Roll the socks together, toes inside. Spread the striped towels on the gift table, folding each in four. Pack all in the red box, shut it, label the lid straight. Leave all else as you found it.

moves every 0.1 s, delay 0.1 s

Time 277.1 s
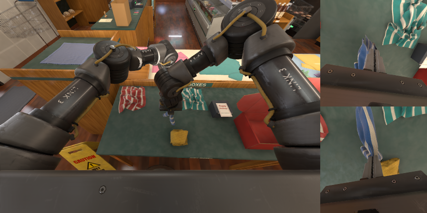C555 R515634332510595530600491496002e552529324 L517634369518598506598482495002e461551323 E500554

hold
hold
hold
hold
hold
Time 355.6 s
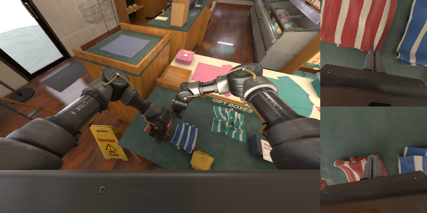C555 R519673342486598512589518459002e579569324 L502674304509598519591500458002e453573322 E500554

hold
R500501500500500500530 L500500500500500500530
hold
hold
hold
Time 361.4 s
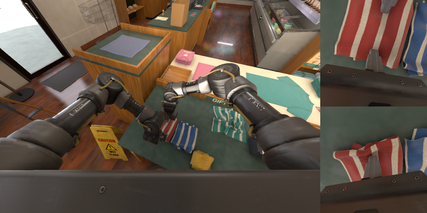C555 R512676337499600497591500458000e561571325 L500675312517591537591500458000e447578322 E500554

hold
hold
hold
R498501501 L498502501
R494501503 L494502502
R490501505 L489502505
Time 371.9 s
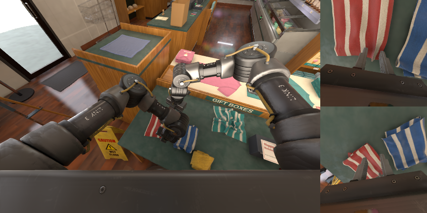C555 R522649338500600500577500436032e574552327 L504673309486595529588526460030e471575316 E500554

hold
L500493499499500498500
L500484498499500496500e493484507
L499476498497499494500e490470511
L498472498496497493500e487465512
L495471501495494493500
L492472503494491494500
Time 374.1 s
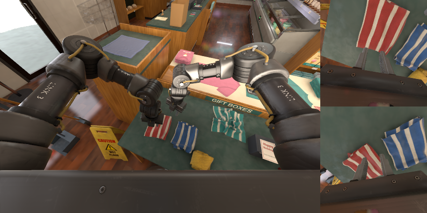C555 R522650338500600500577500436032e575553327 L490648316502599510599500483030e439549327 E500554

B506500455
R502501500 L502500501 B507500445
B508500437
B509499430
B510499425
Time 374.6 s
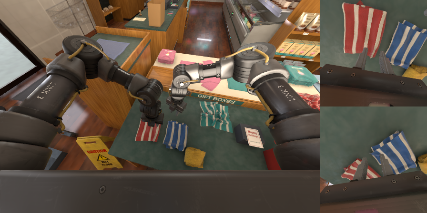C555 R522650338500600500577500436032e575553326 L490648317502599510599500483030e439549327 E500554

R501500500 B510499420
R501500500500501500500 L501500500 B510499419
B511499418
B511499420
B510499422
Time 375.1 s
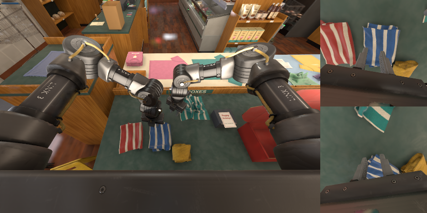C556 R522650338500600499577500436032e578553325 L490648316502599510599500483030e442549329 E500554

B509499428
B508499435
B507499443
L499500499 B505499453
B504499463
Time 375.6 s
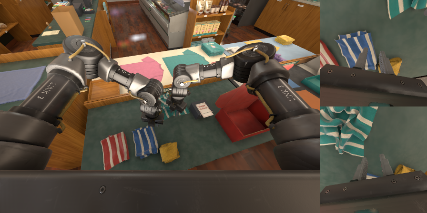C555 R522650338500600500577500436032e576553325 L490648316502599510599500483030e441549328 E500554

R498499500 L498500499 B503500474
B502500487
R498499500500499500500 L498499500
hold
hold
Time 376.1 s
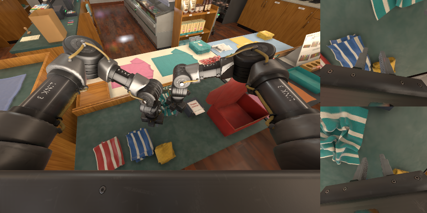C555 R522650338500600500577500436032e574553326 L490648316502599510599500483030e439549327 E500554

hold
hold
hold
hold
R500500500500500500497 L499500500500499500500
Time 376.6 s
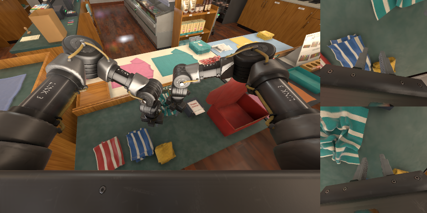C555 R522650338500600500577500436032e574553327 L490648317502599510599500483030e439549327 E500554

R501500503500501500500 L499500501500496500500
R503500506500502500500 L500500501500491500500
R505500510500504500500 L500500503499486500500
R506501513500505500500 L499501504499482500500
R506501514500506500500 L498501505499480500500
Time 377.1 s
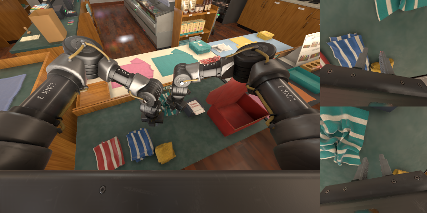C555 R523650340500600500575500434029e575553327 L490648317501600510600500494030e439549327 E500554

R506502513500506500500 L498501505500480499500
R506502513500505500500 L498501505499480499500
R506502513500505500500 L498502505499480500500
R506502513501505500500 L499503505499480500500
R506503512501506500500 L499503505500480500500
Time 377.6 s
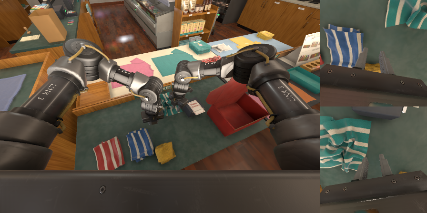C555 R526651347500600499569500428029e576554326 L489648320499600508596499528030e438551327 E500554

R506503511500506500500 L499503506500480499500
R505503510500505500500 L499503506499480499500
R505504510500505500500 L499504506499480500500
R505504510500505500500 L499504506499480500500e501503500
R505504509500506500500 L499504507499480500500
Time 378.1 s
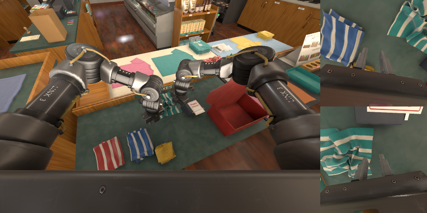C555 R528652352500600500563500422029e576556326 L488650322497600506582499557030e437554327 E500554

R505504508501506500500 L499504507499480500500
R504504507501506500500 L499504507499480500500e502501500
R504504507500505500500 L499504507500480499500e502494500
R504504506500505500500 L499504508500480499500e500497500
R505505506500504500500 L500505508500480498500e497502500
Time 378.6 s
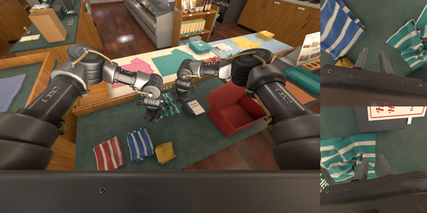C555 R530655356500600500555500416029e576558326 L488652326495600503558500581030e438555327 E500554

R505506505500504500500 L501507508499480498500e497509500
R504506506500504500500 L501507510500480498500
R504507505500504499500 L502509510500480498500
R504507505500504499500 L502509510500480498500
R504508504500504500500 L503510511500480497500
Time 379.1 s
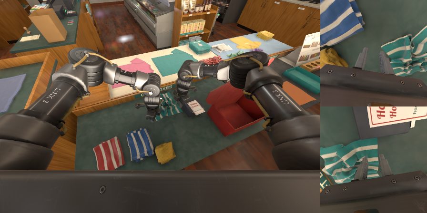C555 R533658359500600500548500412029e575560326 L488656331498600502524499597030e436558327 E500554

R503509504500504500500 L504511512500480497500
R503509504501504500500 L504512512501481498500
R503510504501504500500 L504512512500480498500
R504510504500505500500 L504513513500480498500
R503511503500505500500 L505513514500480498500
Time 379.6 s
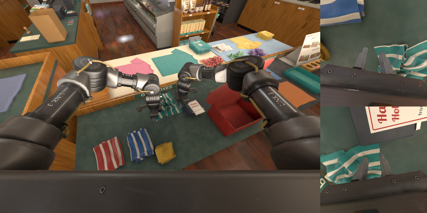C555 R535662361500600500541500409029e575564326 L490661336501600501490499599030e436565326 E500554

R502510503500504500500 L505514513501481498500
R503511502500504500500 L505514513501481498500
R503509501500503500500 L504512511500484498500
R502506500500502500500 L503508508500488498500
R501502500 L502504504
